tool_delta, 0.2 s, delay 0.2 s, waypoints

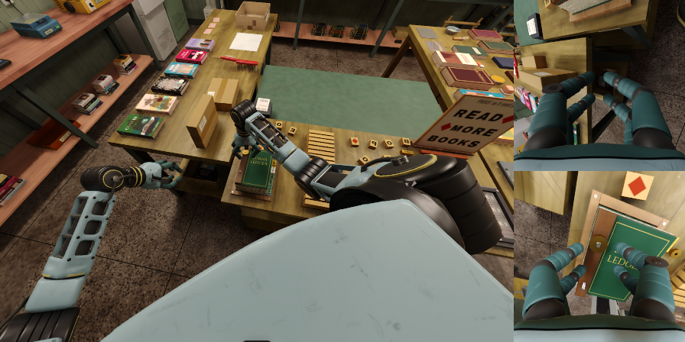R -46 608 441, -1 100 1, 99 1 14, 42, tips 18 -29 131, 19 29 132, -19 28 131, -19 -28 131. L -300 550 304, 33 80 51, -14 57 -81, 11, tips 19 13 131, 19 -14 131, -19 -14 131, -19 14 131. Base. Head -30 60. Camera 739, 0 87 50, 100 0 0

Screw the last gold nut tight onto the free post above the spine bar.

R502541478521514425501t500500500i500502499m500500500r500501500 L500500500500500500499t500500500i500500500m500500500r500500500 B500500500
